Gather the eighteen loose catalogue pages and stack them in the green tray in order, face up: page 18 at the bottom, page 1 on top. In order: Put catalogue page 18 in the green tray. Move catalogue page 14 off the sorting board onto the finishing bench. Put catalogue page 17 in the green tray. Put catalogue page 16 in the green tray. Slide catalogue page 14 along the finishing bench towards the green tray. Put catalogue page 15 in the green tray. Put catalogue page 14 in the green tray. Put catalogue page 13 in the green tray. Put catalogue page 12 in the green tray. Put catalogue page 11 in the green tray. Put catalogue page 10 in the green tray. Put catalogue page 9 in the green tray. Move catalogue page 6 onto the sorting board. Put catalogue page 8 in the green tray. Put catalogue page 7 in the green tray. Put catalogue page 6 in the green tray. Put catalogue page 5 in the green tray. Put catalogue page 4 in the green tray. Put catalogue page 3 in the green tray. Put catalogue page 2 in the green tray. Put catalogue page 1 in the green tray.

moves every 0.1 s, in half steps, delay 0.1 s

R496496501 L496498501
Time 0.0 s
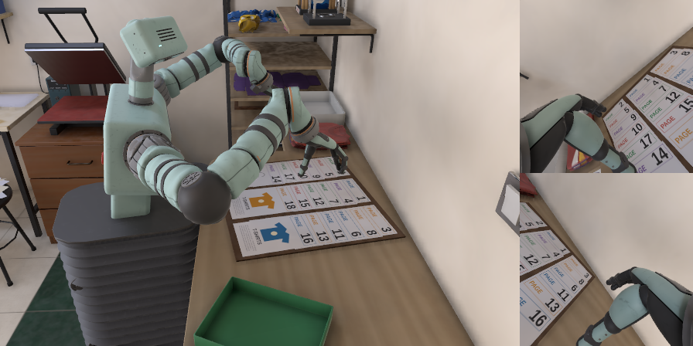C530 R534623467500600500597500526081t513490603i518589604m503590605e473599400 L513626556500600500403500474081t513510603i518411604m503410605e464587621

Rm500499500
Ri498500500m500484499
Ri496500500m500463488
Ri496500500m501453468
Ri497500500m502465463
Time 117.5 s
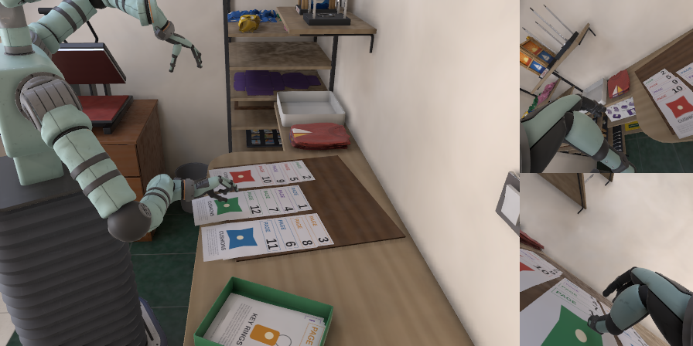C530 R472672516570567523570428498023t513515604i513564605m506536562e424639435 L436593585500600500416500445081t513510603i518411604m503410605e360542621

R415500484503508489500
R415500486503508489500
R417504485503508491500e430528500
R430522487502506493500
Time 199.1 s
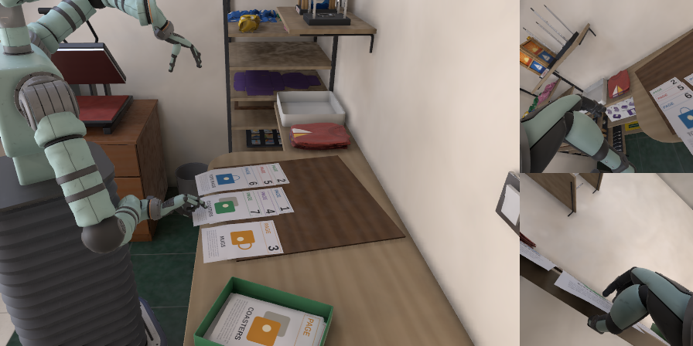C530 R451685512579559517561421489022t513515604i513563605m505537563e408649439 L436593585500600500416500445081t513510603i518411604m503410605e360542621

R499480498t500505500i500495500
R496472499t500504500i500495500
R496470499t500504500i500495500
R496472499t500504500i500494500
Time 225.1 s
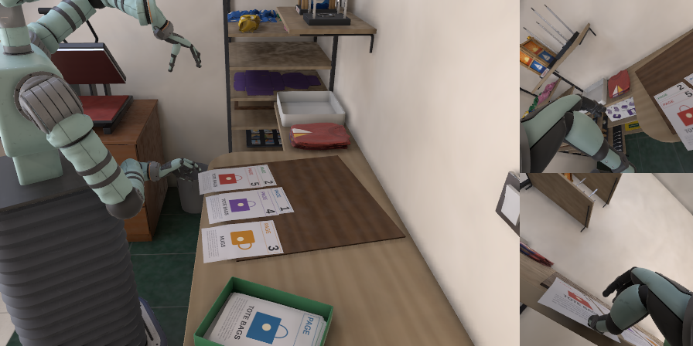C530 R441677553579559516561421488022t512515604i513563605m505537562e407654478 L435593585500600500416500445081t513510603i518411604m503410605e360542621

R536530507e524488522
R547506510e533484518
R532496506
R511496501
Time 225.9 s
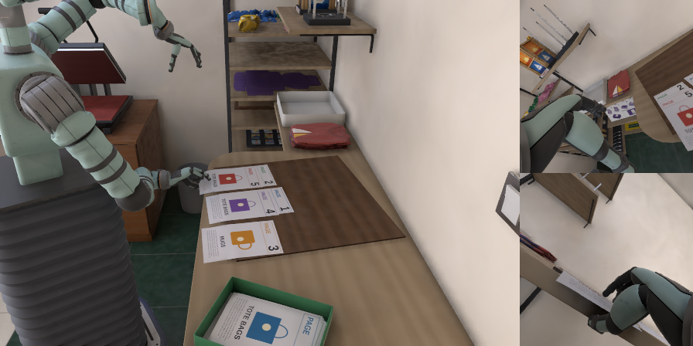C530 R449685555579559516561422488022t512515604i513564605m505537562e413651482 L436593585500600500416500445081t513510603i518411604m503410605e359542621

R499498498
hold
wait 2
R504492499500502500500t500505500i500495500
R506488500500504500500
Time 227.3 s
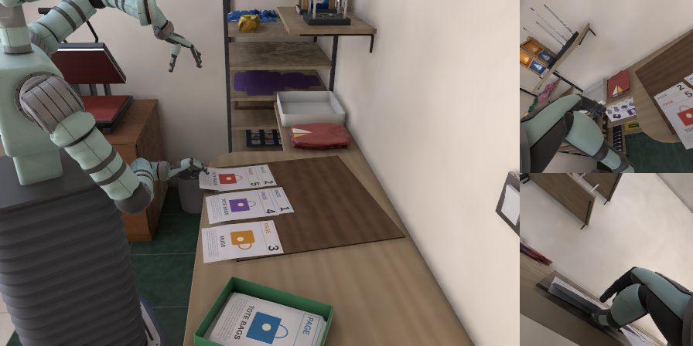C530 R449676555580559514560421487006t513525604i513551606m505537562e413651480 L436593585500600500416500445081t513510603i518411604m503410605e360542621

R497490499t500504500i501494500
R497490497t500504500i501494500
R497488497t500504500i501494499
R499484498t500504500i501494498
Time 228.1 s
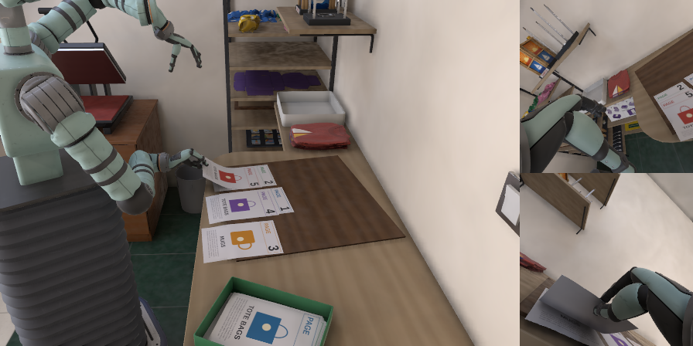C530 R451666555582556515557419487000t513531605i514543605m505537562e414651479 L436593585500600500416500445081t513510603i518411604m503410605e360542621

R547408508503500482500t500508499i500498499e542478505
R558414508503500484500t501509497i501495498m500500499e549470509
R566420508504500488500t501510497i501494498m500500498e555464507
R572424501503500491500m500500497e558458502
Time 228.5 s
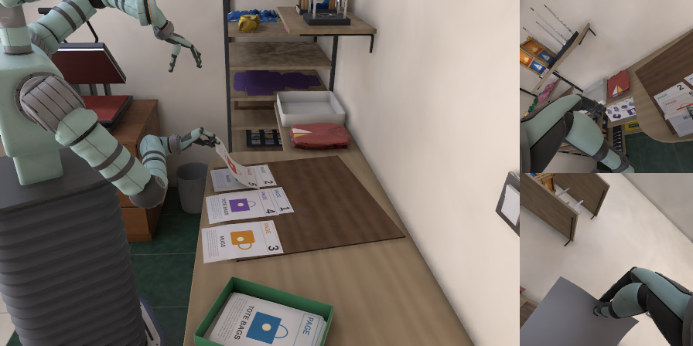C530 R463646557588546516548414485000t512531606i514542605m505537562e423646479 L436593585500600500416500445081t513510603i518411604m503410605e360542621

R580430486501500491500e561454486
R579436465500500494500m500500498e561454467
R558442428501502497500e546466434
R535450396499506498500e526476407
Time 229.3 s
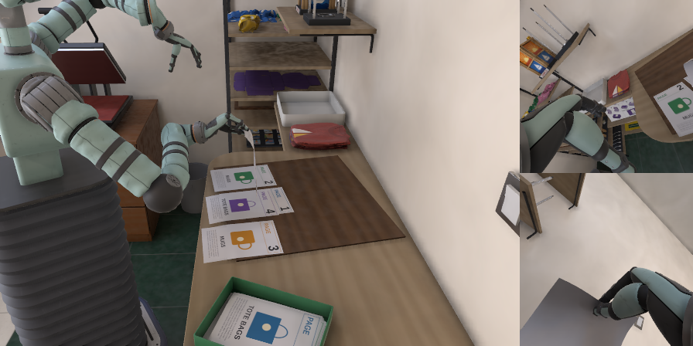C530 R487623522591541510542411481000t512531606i514542605m505537558e440629448 L436593585500600500416500445081t513510603i518411604m503410605e359542621

R522484375499516498500e490454400
R521486373499516498500
R519488374500516500500
R519490374500518500500
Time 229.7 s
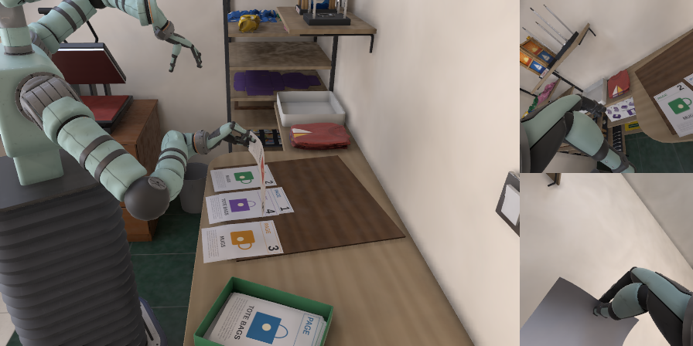C530 R492620497591541501540411478000t513531606i514542605m505537558e439619430 L436593585500600500416500445081t513510603i518411604m503410605e359542621

R521492373502518499500e477414423
R520496371502516499500e476400434
R519498372501518502500
R517498372501520504500
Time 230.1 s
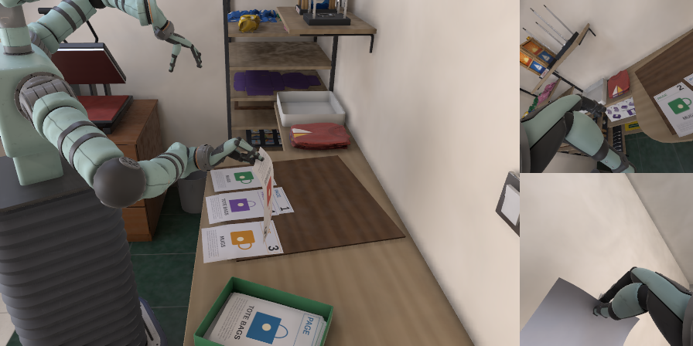C530 R497619469591541492537411473000t513531606i514542605m505537558e433599412 L436593585500600500416500445081t513510603i518411604m503410605e359542621

R514498371502520506500
R512498372503520508500
R514498371501520508500
R513498369501520508500
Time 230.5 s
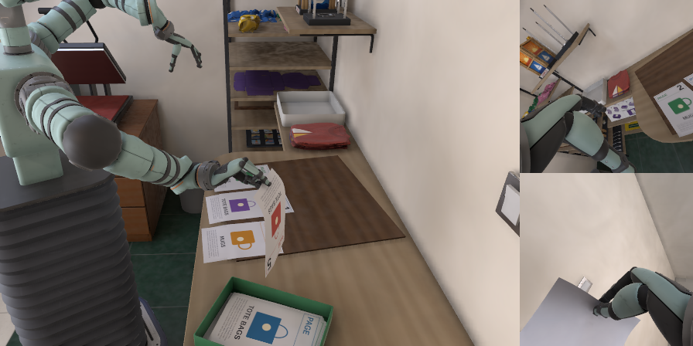C530 R502619437586546479538414466000t513531606i514542605m505537558e427570406 L436593585500600500416500445081t513510603i518411604m503410605e359542621

R513498369501518508500
R517498372502516506500
R520500377
R522502387501506502500
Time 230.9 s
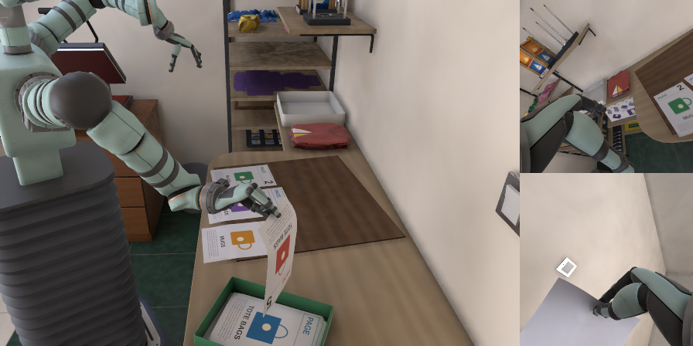C530 R506619409582549472538416462000t513531606i514542605m505537558e425558409 L436593585500600500416500445081t513510603i518411604m503410605e359542621

R524510406
R524516427
R513510458
R501502485
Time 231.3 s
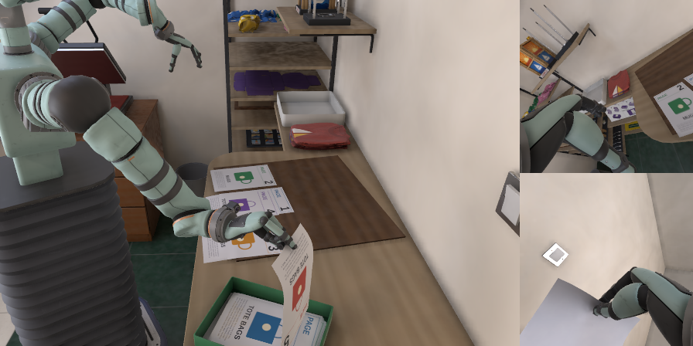C530 R511622394581550471538416461000t513531606i514542605m505537558e425560408 L436593585500600500416500445081t513510603i518411604m503410605e359542621

hold
hold
hold
hold
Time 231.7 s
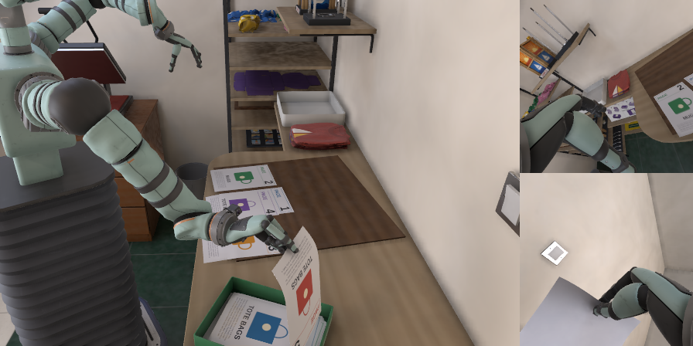C530 R511622393581550470538416461000t513531606i514542605m505537558e425561408 L436593585500600500416500445081t513510603i518411604m503410605e359542621

hold
R496496499
hold
hold
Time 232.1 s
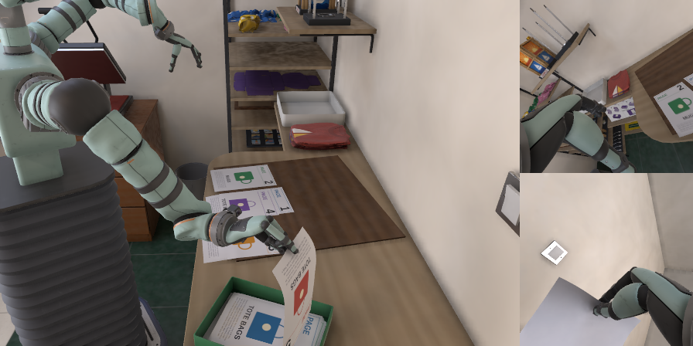C530 R511622393581550470538416461000t513531606i514542605m505537558e425561408 L436593585500600500416500445081t513510603i518411604m503410605e359542621

hold
R496496501
hold
hold
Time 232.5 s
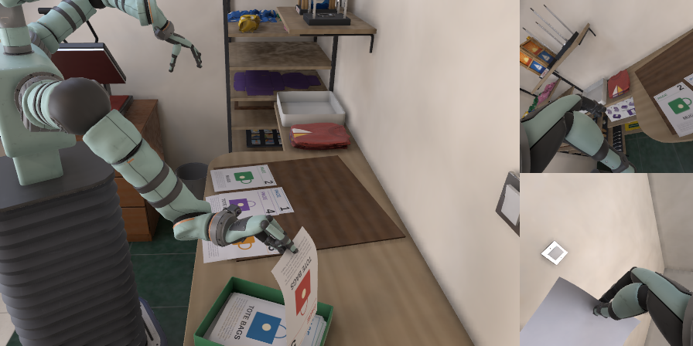C530 R511622393581550470538416461000t513531606i514542605m505537558e425561408 L436593585500600500416500445081t513510603i518411604m503410605e359542621

hold
hold
R494498521
R494508538
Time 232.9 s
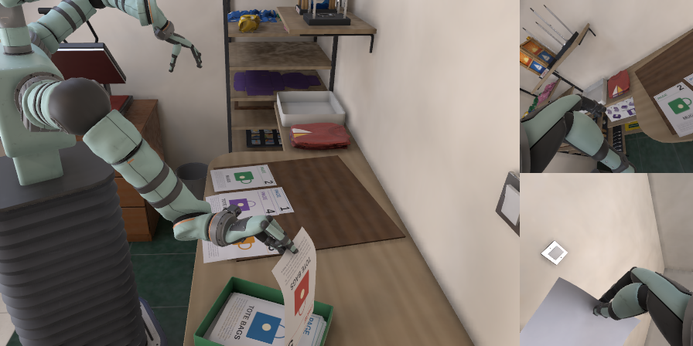C530 R511622394581550470538416461000t513531606i514542605m505537558e425561408 L436593585500600500416500445081t513510603i518411604m503410605e359542621

R494544527
R489574512
R456564513500498500500
R421542522500494500500
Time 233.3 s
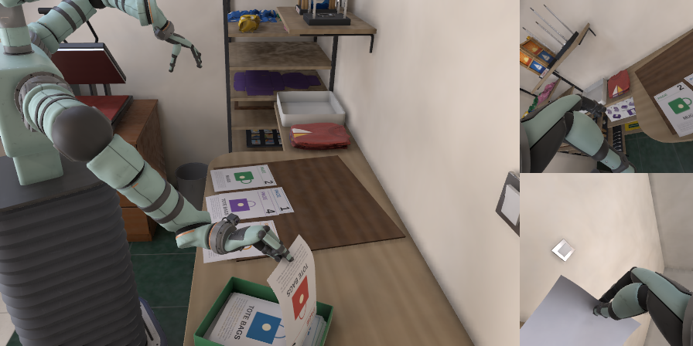C530 R507635400581550470538416461000t513531606i514542605m505537558e425573404 L436593585500600500416500445081t513510603i518411604m503410605e359542621

R408538526500494500500
R410544528501496502500
R423558521502494506500
R439572514504494511500
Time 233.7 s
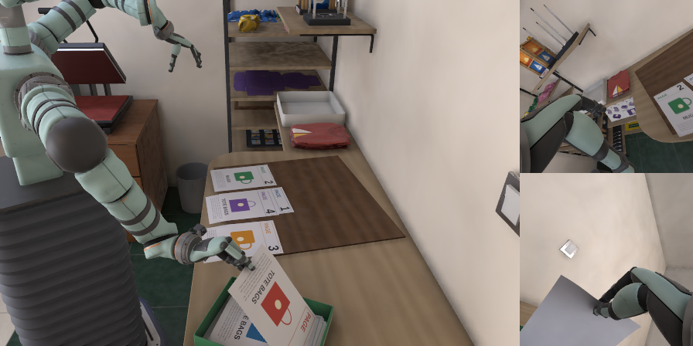C530 R490644405582551474540417462000t513531606i514542605m505537558e423575403 L436593585500600500416500445081t513510603i518411604m503410605e359542621

R462584506507496521500
R484588501507496527500
R496572499506498523500
R499550498506498517500
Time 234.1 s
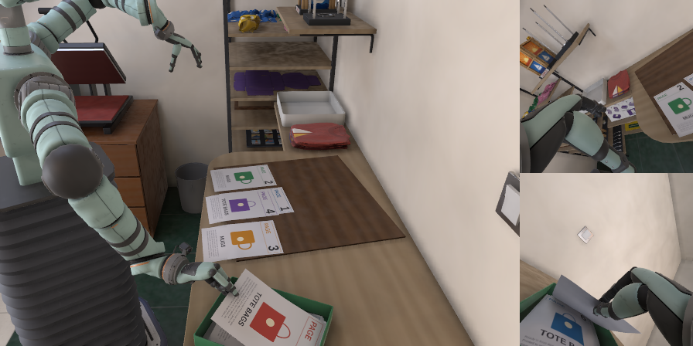C530 R484666406572566479555427460000t513531606i514542605m505537558e419588400 L436593585500600500416500445081t513510603i518411604m503410605e360542621

R497524499503500509500
R496504501501500504500
hold
hold
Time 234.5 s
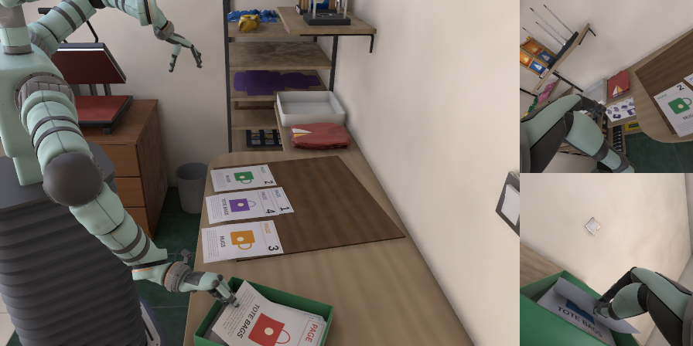C530 R484670406569569480559430459000t513532606i514542605m505537558e419590400 L436593585500600500416500445081t513510603i518411604m503410605e359542621

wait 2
R498494501
hold
R498494501
hold
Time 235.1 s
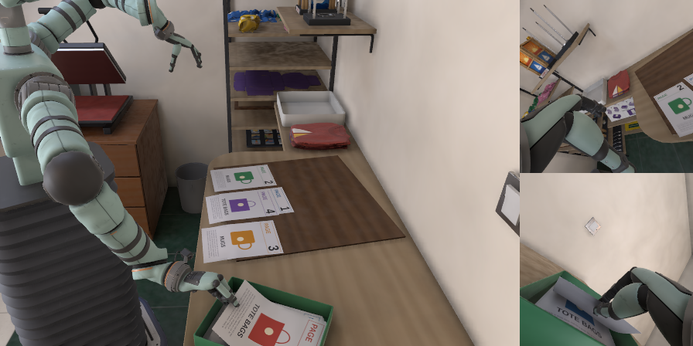C530 R484669406569570480559430459000t513532606i514542605m505537558e419590400 L436593585500600500416500445081t513510603i518411604m503410605e359542621

hold
hold
Rt501507498i501496499
R496494501t500498500i499506501m500500502
Rt500487499i498520501m500500503
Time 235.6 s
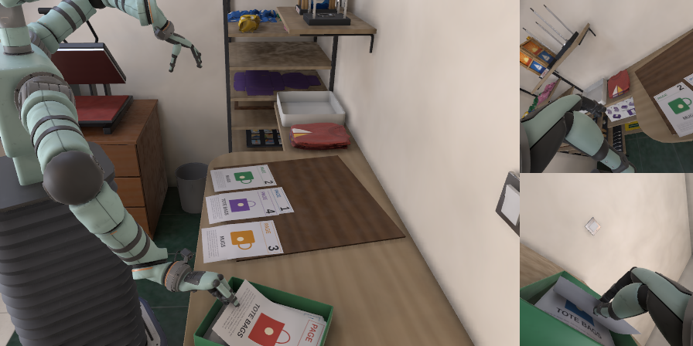C530 R484669406569570480559430459000t513532606i514543605m505537558e419589400 L436593585500600500416500445081t513510603i518411604m503410605e359542621

R491492503t500484499i498521501m500500504
R463484510t500486499i499518499e502482499
R435476521i500507498e502476499
R439474544i500502499
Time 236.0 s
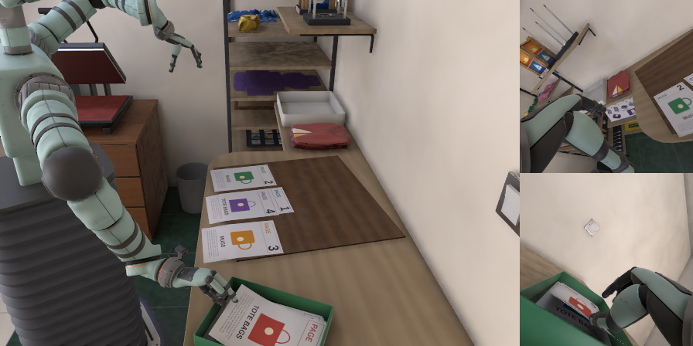C530 R478667407569570480559430459020t513517605i512563606m505537562e420587400 L436593585500600500416500445081t513510603i518411604m503410605e359542621

R458476564
R485486581500494500500
R505492591500486500500
R514494601500480500500
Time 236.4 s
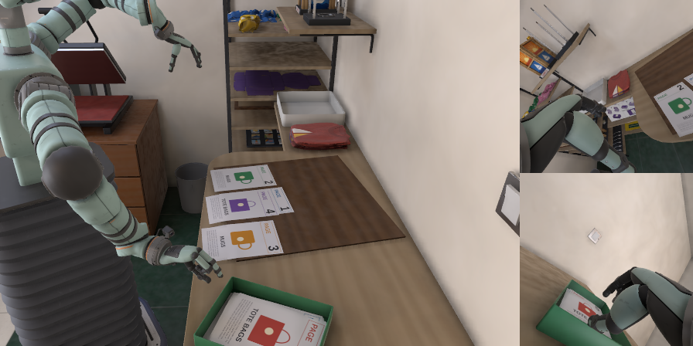C530 R472663423569570482560430461023t512515605i513564605m505537563e420587400 L436593585500600500416500445081t513510603i518411604m503410605e359542621

R518494610500478500500
R517494614502478499500
R516494617502478499500
R516496617500478500500
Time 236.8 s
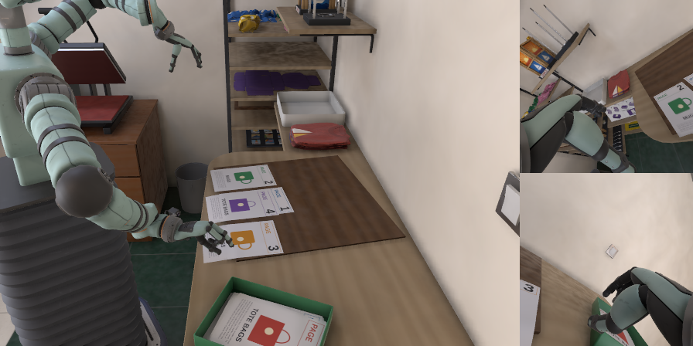C530 R476663447571570493566431470023t512515605i513564605m505537563e421598403 L436593585500600500416500445081t513510603i518411604m503410605e360542621

R517496614500478500500
R518496616500476500500
R518496616500476500500e528548546
R517498614501478502500e530544553
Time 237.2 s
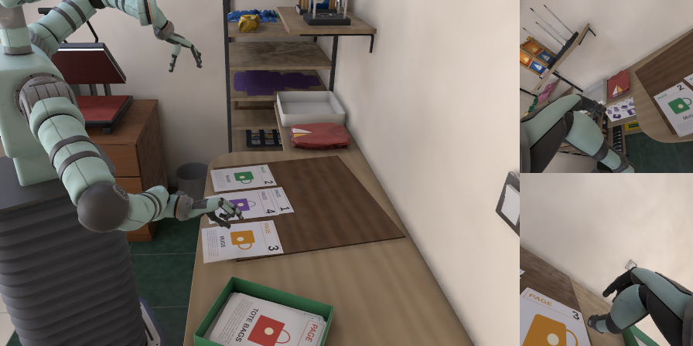C530 R480663473571570504570430482023t512515605i513564605m505537563e425611410 L436593585500600500416500445081t513510603i518411604m503410605e360542621

R517504614503478501500
R516518613502478499500
R515530609500478500500
R513532601501480502500
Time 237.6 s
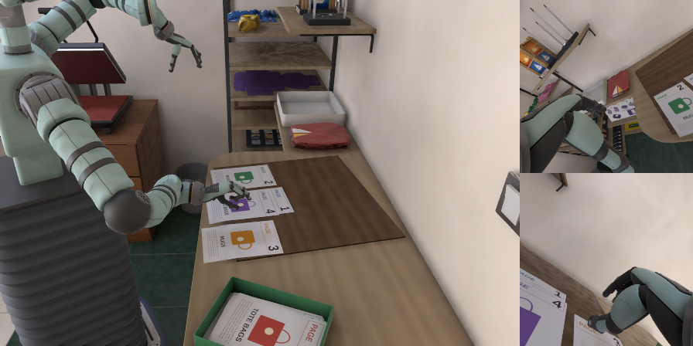C530 R485666499570570516572431493023t512515605i513564605m505537563e430622423 L436593585500600500416500445081t513510603i518411604m503410605e360542621

R513530589501482502500
R509524566501486502500
R505516547501490502500
R500518525500494500500
